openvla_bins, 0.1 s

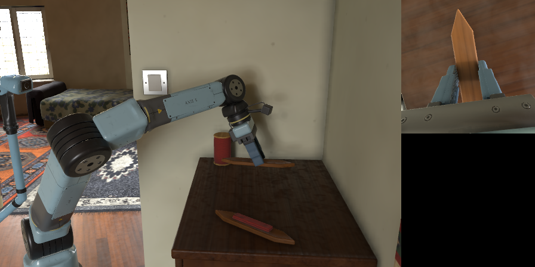R 173 74 1131, 44 88 17, -22 29 -93, 35. Camera 467, -1 -96 -29

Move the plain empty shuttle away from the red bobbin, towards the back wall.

130 128 124 129 142 133 0
